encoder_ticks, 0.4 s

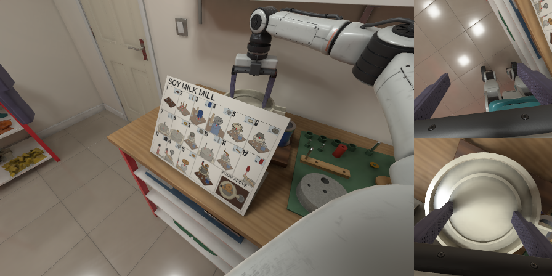R joints 108 53 -107 61 101 -93 50, 544 -456 163, 1 0 -100, -67 -74 0, 112. L joints 146 27 -116 85 -43 98 -129, 414 147 374, 0 0 -100, 0 -100 0, 128. Torso joints 399. Base. Head -30 43. Camera 140 -40 494, 63 -37 -68, -50 -87 0
3275,2649,834,2747,3192,991,2611,112,3705,2352,729,3021,1562,3167,576,128,399,0,0,2048,1706,2538

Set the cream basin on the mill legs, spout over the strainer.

3274,2651,838,2749,3192,987,2613,123,3705,2352,729,3019,1562,3168,576,128,398,0,0,2048,1706,2538
